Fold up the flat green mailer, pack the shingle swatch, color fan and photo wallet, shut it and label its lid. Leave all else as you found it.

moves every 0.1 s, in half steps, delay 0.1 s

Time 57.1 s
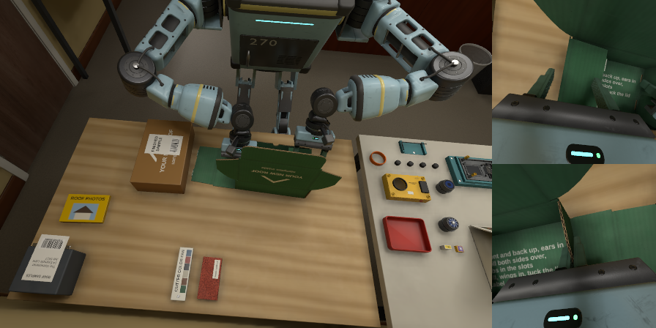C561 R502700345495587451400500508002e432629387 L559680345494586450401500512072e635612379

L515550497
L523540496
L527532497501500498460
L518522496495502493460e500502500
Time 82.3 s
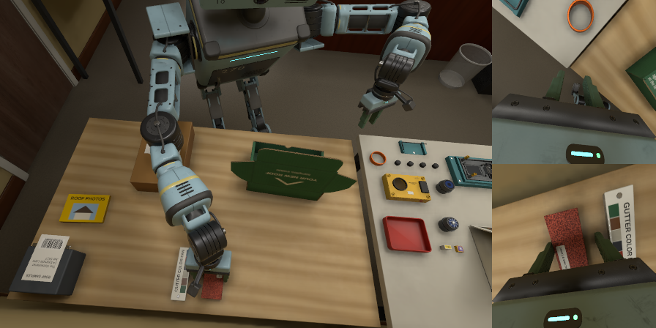C561 R485701265498596472400500507068e451644349 L614671386506599487409500458036e645623460

hold
hold
hold
hold
R498482499
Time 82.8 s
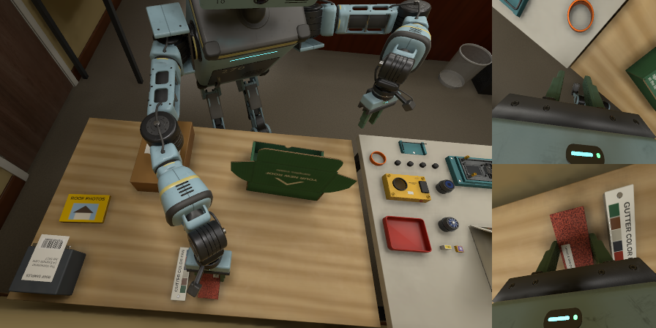C561 R485701265498596472400500507055e451644349 L614671386506599487409500458036e645623460

R500460500
R502430501
R502412501
R502404501
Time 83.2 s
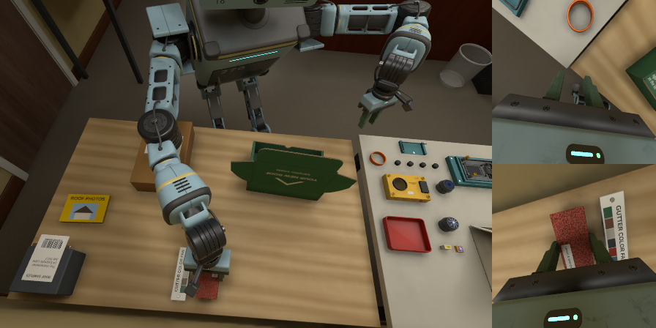C561 R485693265498596472400500507055e450640348 L613671385506599487409500458036e645623460

R502408501
R500426500
R502448501
R500476500
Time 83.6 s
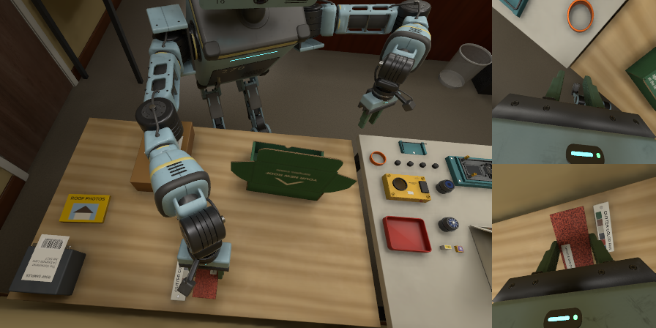C561 R485674265498596472400500507055e453630349 L613671386506599487409500458036e645623460

R500492500
hold
hold
B499498501
